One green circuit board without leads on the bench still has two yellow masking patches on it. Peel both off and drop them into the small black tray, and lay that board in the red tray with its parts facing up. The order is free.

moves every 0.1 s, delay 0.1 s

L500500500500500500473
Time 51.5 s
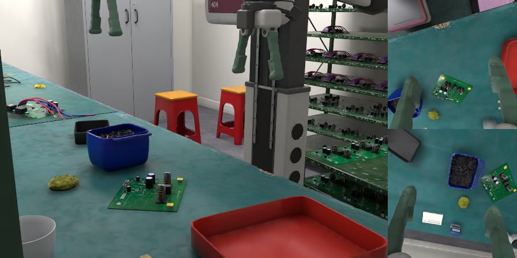C515 R449513515500600500557500418100e461476572 L533532482500600500557500418100e591490485

L494504496499497500500
L486510488498492501460
L477516480497487502460
L471521475496484503460
L468523473495483503460
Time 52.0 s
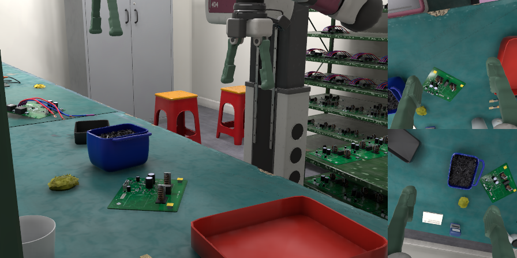C515 R449513515500600500557500418100e461476572 L526538476498600497569499427091e584499485

L467523472494482503460
L467523472494482503460
L468523472494482503460
L468523472494482503461
L468523472494482503500
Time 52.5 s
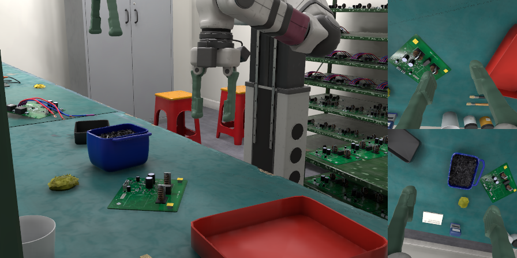C515 R449513515500600500557500418100e461476572 L508551460496599487589497455047e565512488

L468523471494482503500
L467522471494482504500
L472519475495484503500
L479515481495488502500
L487508488496493502500
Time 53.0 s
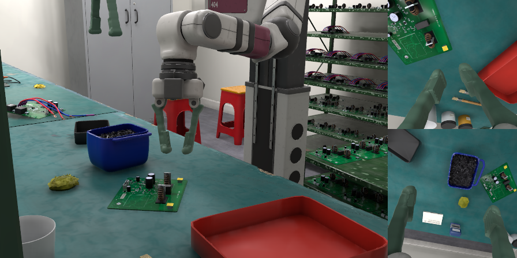C515 R449513515500600500557500418100e461476572 L492563446498598479599499485022e545513490

L495502495498497502500
hold
hold
hold
R499503501 L500503500
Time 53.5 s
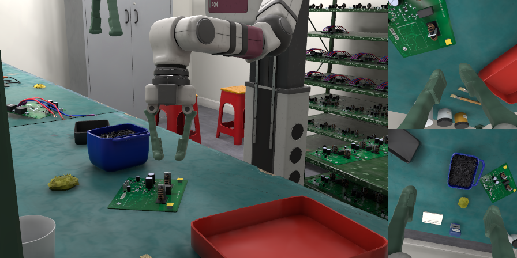C515 R449513515500600500557500418100e461475572 L490564444497597476599500490022e541512491

R500510501e500510500 L500510500e500509500
R500517500e500518500 L500518500e500518500
R500521500e500521500 L500521500e500522500
R500518499e500519500 L500518500e500520499
R500512500e500513500 L500512500e500514499
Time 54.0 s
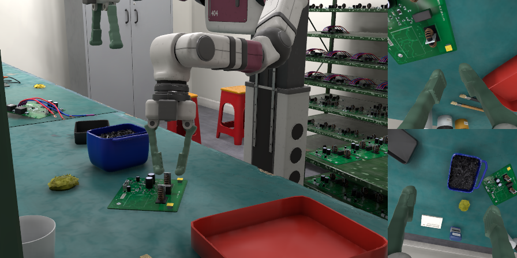C515 R449521515500600500557500418100e461482572 L490573443497597476599500490022e541519491

hold
hold
hold
hold
hold
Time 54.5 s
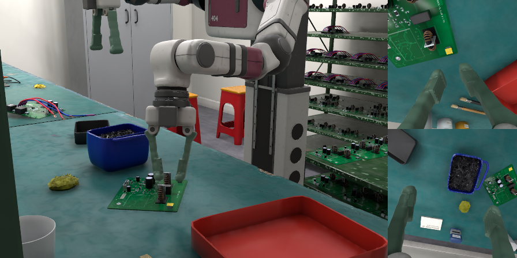C515 R449523516500600500557500418100e461486572 L490574443497597476599500490022e541522491

L500513500
L499525501
L499528501
L500525501
L500518501
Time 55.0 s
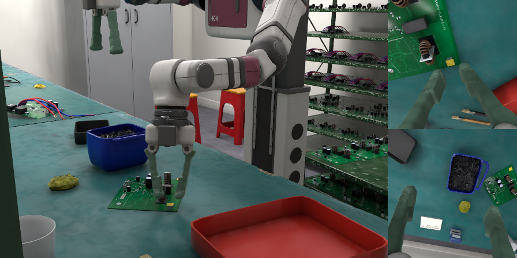C515 R449523515500600500557500418100e461486572 L489585444498597476599500490022e539524492

L500510500
L500504499
L500502500
hold
hold
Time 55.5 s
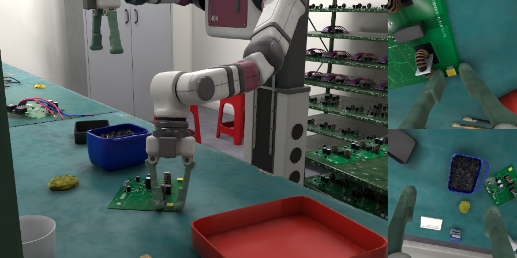C515 R449523516500600500557500418100e461485572 L489589444497597476599500490021e538524493

L500502500500500500487
hold
hold
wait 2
L500501500
L500500500
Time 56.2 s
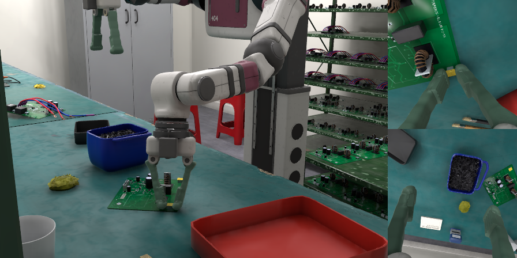C515 R449523515500600500557500418100e461486572 L489589444497597476599500490011e538525493

L500497500
L500493500
L500487500
L500481500
L500478500
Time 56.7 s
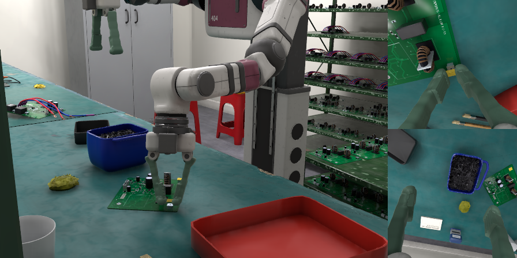C515 R449523515500600500557500418100e461486572 L489586444497597476599500490011e539524493

L500478501
L500486501
hold
hold
L500500500
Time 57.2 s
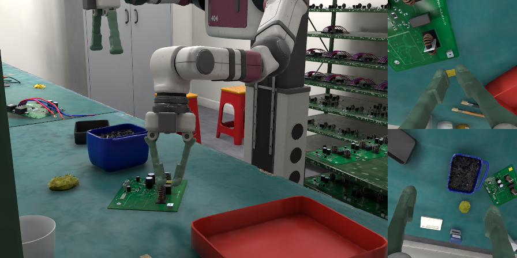C515 R449523515500600500557500418100e461485572 L489577444497597476599500490011e541523491

R500499499499500500500 L499499502501500500500
R500494496496500497500 L496496511504498502500
R500488492492501494500 L492492522508496505500
R500484490489501492500 L489489535511494508500
R500480490487501491500 L488487545512494511500
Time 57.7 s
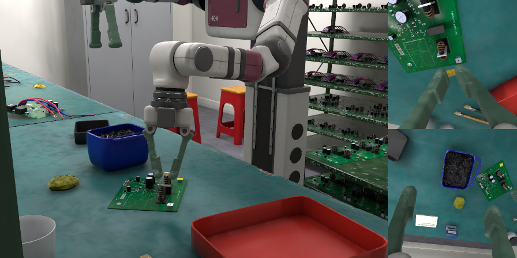C515 R449520513506599492557490418100e459484573 L487575450493598484600506494011e541524491

R501473493485501490500 L490486551513495512500
R502468497485500490500 L491486554513495512500
R502464502485500490500 L491486556512496512500
R502461505485500490500 L491486556512497512500
R502463507485499490500 L490486556512497512500
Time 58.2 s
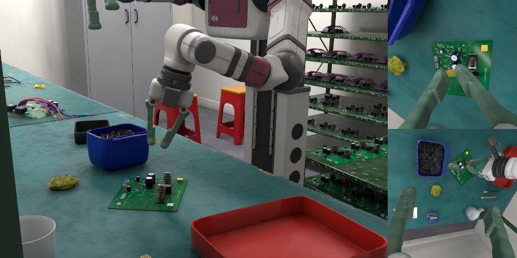C515 R450502511524591465551457425100e452484578 L481567479471596503596529507011e549532496

R502468508486499491500 L489487555512497511500
R501479505489499492500 L488487554511498510500
R501489502492499494500 L487486554511499509500
L485487554511499508500
R500499500499500499500 L482488553511499506500
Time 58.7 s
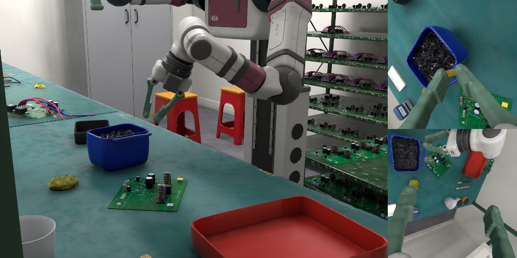C515 R450490513536578448545437437100e446486584 L475560506454587518589543517011e551542506

L478488551510499504500
L474490549509499502500
L468494544508499498500
L463499537507499494500
L459507528505499490500
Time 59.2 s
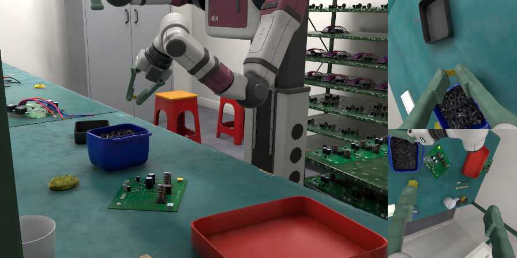C515 R451490513537577448544436437100e446486584 L459555535450580532586542528011e535548525

L457516521503499488500
L457524518502499487500
L460531516501499487500
L466537518499499490500
L473539520499499493500
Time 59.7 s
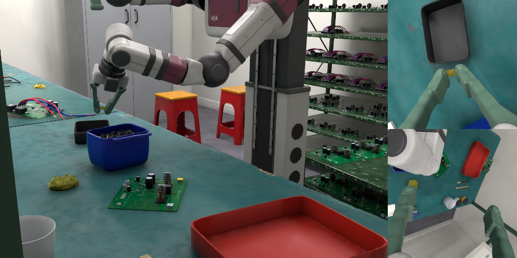C515 R450490513537577448544436437100e446486584 L438565546468588536593521531011e512536533

L482532518499499496500
L490523514
L496513506
hold
L500501498
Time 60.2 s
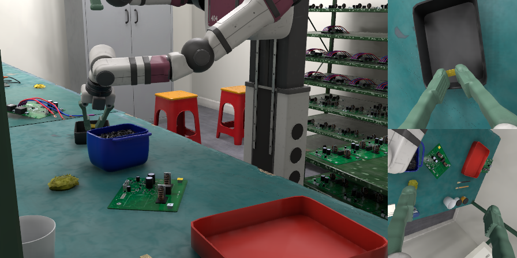C515 R450490513537577448544436437100e446486584 L429580555475590535594514531011e503527536

hold
hold
L497502507504499501500
L496505513509500502500
L497508512509500502500
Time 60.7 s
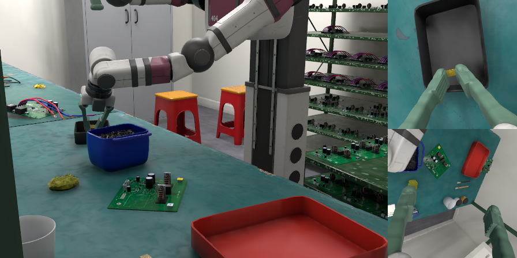C515 R450490513537577448544436437100e446486584 L428581557474588539594514533011e503527536

L498510506507500502511
L499506502504500502500
hold
hold
hold
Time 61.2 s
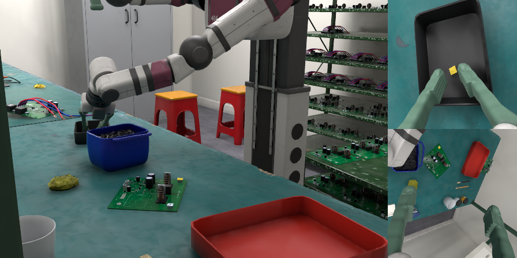C515 R450490513537577448544436437100e446486584 L427584559471584546593513534019e502525535

hold
L500498500
L501486499501500500500
L504473497
L511464491500500502500
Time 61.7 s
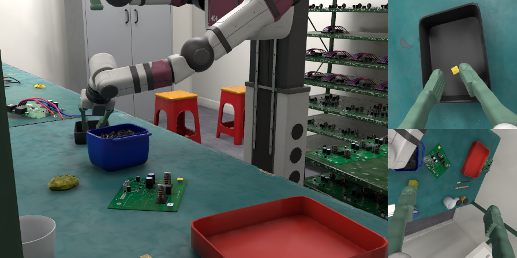C515 R450490513537577448544436437100e446486584 L428580559471584547593513534022e503527535

L518460485501500503500
L525462479501500503500
L530466475501501503500
L533472471501501503500
L535478468501501503500
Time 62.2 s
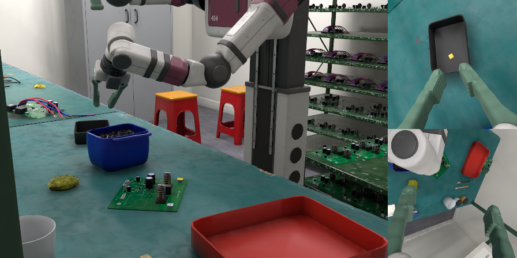C515 R450490513537577448544436437100e446486584 L440560548466581547592519534022e513536532

L536484466501502503500
L536488464500502502500
L536493462499502501500
L535498461498503500500
L534503459497503499500
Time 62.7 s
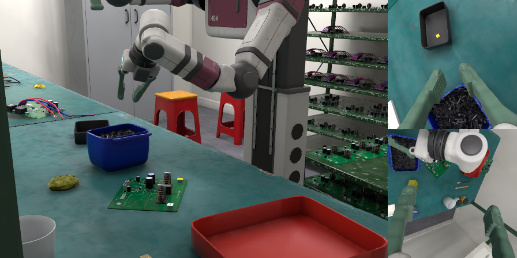C515 R450490513537577448544436437100e446486584 L458553531463580548592524532022e528540516

L533507458496504499500
L530511457495505497500
L527516456494505495500
L524520456492506494500
L522523457491508493500
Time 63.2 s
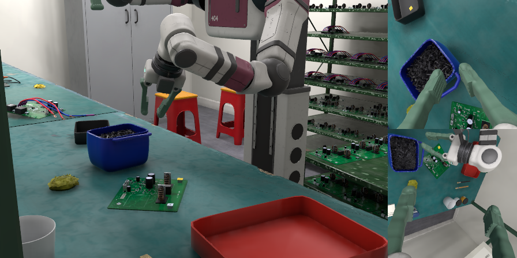C515 R451490513537577448544436437100e446486584 L477559505471586543595521521022e543536501

L520525460490510492500
L520526462489511491500
L520525467489512490500
L519523473490512490500
L516519480492510492500
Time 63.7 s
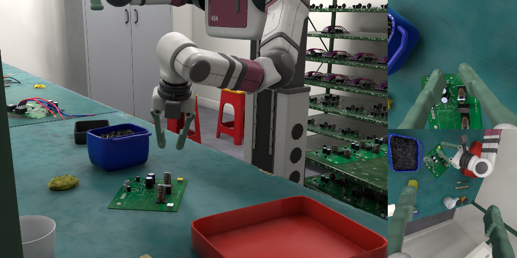C515 R450490513537577448544436437100e446486584 L489572485494595531600507499022e545531496

L512513487494507495500
L506506494
L502501499499501499500
hold
hold
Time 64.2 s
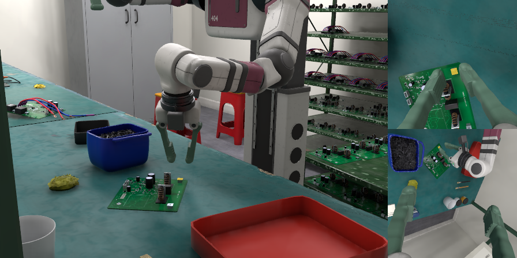C515 R450490513537577448544436437100e446486584 L493577480503597525599500489022e544530496

hold
hold
L500510500
L500520500
L500522500
L500520500
